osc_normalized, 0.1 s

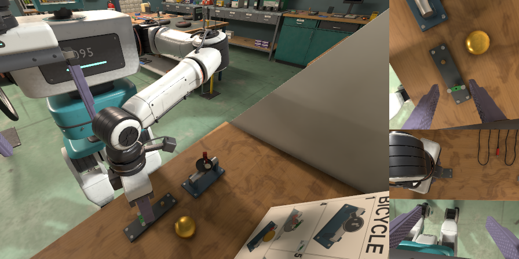R 353 -119 319, 0 0 -100, 0 -100 0, 128. L 443 -28 78, 0 0 -100, 99 -17 0, 60. Base. Camera 715 -71 529, -62 47 -63, 61 79 -1

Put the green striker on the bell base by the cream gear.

[0.000, 0.000, 0.000, 0.000, 0.000, 0.000, -1.00, -0.001, -0.027, -0.042, 0.000, -0.004, 0.045, 0.07, 0.000, 0.000, 0.000]
